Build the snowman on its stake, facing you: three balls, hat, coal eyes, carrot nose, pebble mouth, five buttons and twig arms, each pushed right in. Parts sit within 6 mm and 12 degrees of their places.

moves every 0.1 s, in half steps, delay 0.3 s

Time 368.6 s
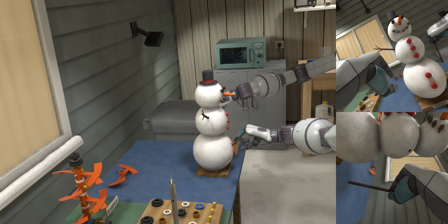C519 R538666739427551545436472428000t521548653i524570654m509556578e694641788 L567683638439572533571568483013t522465653i523419655m509446593e652624512

R508456521477530489500
R509454520477532489500
R512454517477532489500
R513456515480530489500
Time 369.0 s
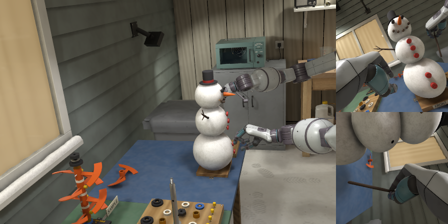C519 R540658744441564550421467448000t521548653i524570654m509556578e692639787 L567683638439572533571568483013t522465653i523419655m509446593e652624512

R515456514480530489500e476482491
R514456511477530489500
R516454507477530489500
R517458505477530489500
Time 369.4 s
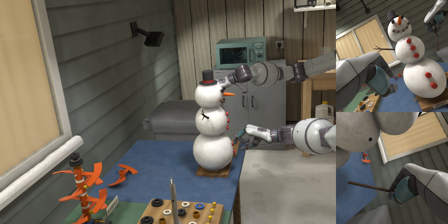C519 R544649747456575550410467471000t521548653i524570654m509556578e688637786 L567683638439572533571568483013t522465653i523419655m509446593e652624512

R518456504478532488500
R520456502478532488500
R520456499477530489500
R521458495477530489500
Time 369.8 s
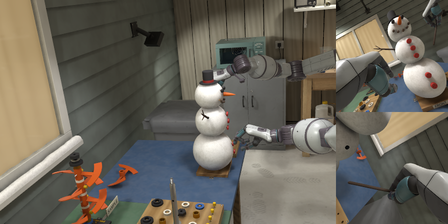C519 R548641748472586543404471496000t521548653i524570654m509556578e683634783 L567683638439572533571568483013t522465653i523419655m509446593e652624512

R522458494477530489500e468476481
R524460487478530488500
R519468480480530489500
R510486469486520492500
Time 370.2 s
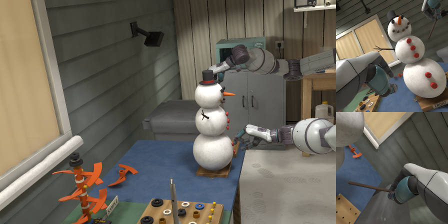C519 R553633747486594533404479520000t521548653i524571654m509556578e677631779 L567683638439572533571568483013t522465653i523419655m509446593e652624512

R497504462493510496500
R493514469497504497500
R495510479499504499500
R498504490
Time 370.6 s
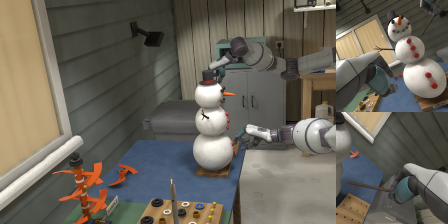C519 R556629741496597523407487535000t521548653i524571654m509556578e672629774 L567683638439572533571568483013t522465653i523419655m509446593e652624512

hold
hold
hold
R497500486
